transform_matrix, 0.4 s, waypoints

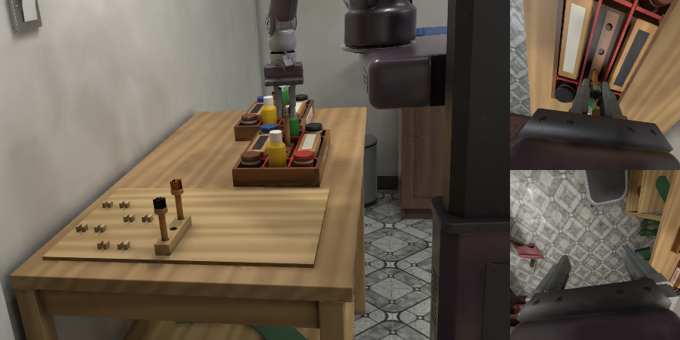R 312 -159 354, 0 0 -100, 0 100 0, 94. L 450 380 123, -1 0 -100, -1 100 0, 22. Base. Camera -994 297 480, 94 11 -33, 9 -99 -8
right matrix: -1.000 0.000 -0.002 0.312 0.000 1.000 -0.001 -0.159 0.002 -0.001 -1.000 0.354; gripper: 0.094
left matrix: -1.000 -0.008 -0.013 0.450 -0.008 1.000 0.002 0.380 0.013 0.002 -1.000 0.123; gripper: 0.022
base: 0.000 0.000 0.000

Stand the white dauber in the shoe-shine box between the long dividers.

right matrix: -1.000 0.000 -0.002 0.312 0.000 1.000 0.000 -0.159 0.002 0.000 -1.000 0.354
left matrix: -1.000 -0.007 -0.010 0.450 -0.008 1.000 0.003 0.380 0.010 0.003 -1.000 0.117; gripper: 0.000
base: 0.000 0.000 -0.001
